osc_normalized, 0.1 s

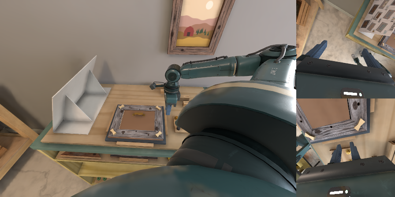R 293 -410 82, -5 7 -100, 66 -74 -9, 27. L 596 253 415, 29 -19 -94, -56 -83 -1, 110. Base. Head -45 42. Camera 88 -59 521, 52 -53 -67, -71 -71 0

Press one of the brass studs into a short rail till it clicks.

[-0.070, -0.052, -0.015, -0.031, -0.022, 0.000, 0.51, 0.000, 0.000, 0.000, 0.000, 0.000, 0.000, -1.00, 0.000, 0.000, 0.000, 0.000, 0.000]
